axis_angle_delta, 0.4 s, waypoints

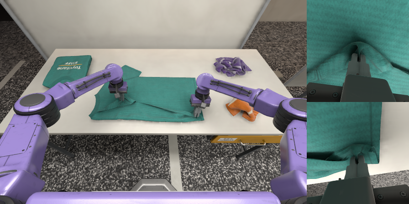R 512 -247 812, -29 1 -96, -2 -100 0, 5. L 618 193 823, 0 0 -100, -1 -100 0, 4. Base. Head 0 54. Camera 123 0 1474, 58 0 -81, 0 -100 0

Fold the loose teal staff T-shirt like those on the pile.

right position: 0.1 0.0 -0.3; rotation: -0.92 0.34 0.21 0.1; gripper: 0.6
left position: 0.3 0.0 -0.9; rotation: -0.22 -0.31 0.92 0.8; gripper: 0.0
head: -0.1 0.0
